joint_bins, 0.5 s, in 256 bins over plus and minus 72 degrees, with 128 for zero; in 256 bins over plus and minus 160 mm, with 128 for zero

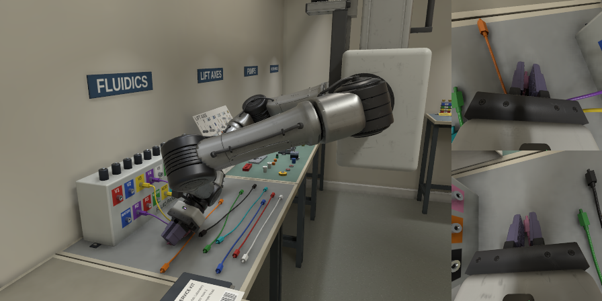R joints 79 11 -120 72 68 -107 -21, 546 -188 31, 0 -82 -57, -100 1 0, 13. L joints 74 26 -116 95 40 -107 -32, 516 236 22, 33 75 -57, 91 -41 0, 13. Torso joints 402. Base. Camera 52 976 494, 35 -90 -25, -93 -36 -2

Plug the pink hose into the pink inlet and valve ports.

126 128 128 129 127 128 130 76 128 128 128 128 128 128 128 19 128 128 128 128
